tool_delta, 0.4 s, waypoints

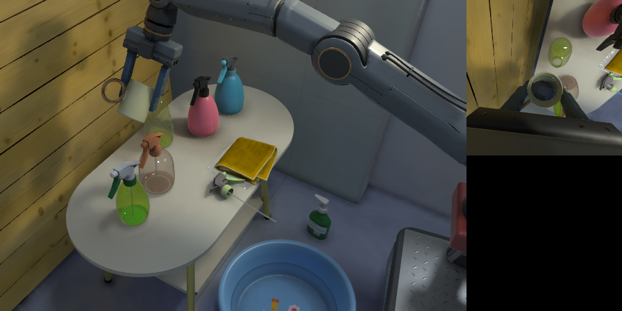R -200 761 1014, -28 93 -24, 92 19 -36, 73. Camera 1337, 3 68 73, 100 -5 0

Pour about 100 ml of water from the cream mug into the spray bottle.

R514503497504487502490
